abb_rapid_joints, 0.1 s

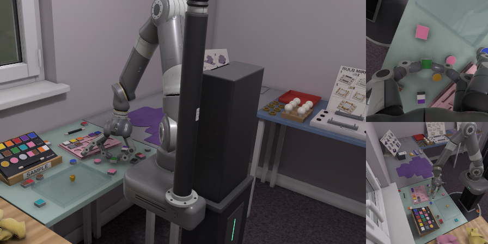R joints 42 22 24 132 -6 36 -59, 424 -81 28, 0 19 -98, 88 46 9, 19, tips 0 -24 158, 30 117 162, 0 19 160, -30 118 162. Torso joints 657. Base. Camera -504 877 756, 50 -78 -39, -83 -56 7
MoveAbsJ [42.1,22.5,23.9,132.0,-6.3,36.3,-59.4], vmax, fine, tool0;
g_MoveTo 19.4;
Set_thumb [0.0,-23.6,158.0];
Set_index [30.3,117.4,162.3];
Set_middle [0.0,19.1,159.9];
Set_ring [-30.3,118.1,162.0];
Set_torso [657.0];
Set_base [0.0,0.0,0.0];

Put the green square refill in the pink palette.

MoveAbsJ [39.6,24.1,22.2,126.3,-6.9,40.0,-55.3], vmax, fine, tool0;
g_MoveTo 16.7;
Set_thumb [0.0,-22.3,157.0];
Set_index [30.3,117.5,162.2];
Set_middle [0.0,18.1,159.5];
Set_ring [-30.3,118.5,161.8];
Set_base [-0.1,0.0,0.0];
